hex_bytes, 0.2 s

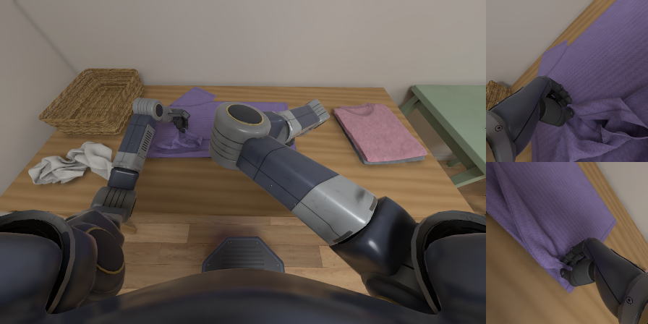R 177 559 413, 7 96 -26, -23 27 93, 6, tips 16 39 123, 21 60 125, 4 61 125, -13 60 121, -28 61 109. L -273 558 528, 0 100 0, -12 0 -99, 11, tips 15 -34 124, 20 -60 125, 4 -61 125, -12 -60 122, -28 -62 110. Base. Head 0 58. Camera 1389, 0 85 53, 100 0 0

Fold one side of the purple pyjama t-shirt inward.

8138097FD800800800BE88047A07FB8028407FB7FF8267F880082E7FA80D8448008017DB7FD800800800C347F980E8088017EC80B7FE7E67FD8007D480080C7D5801800800800800800
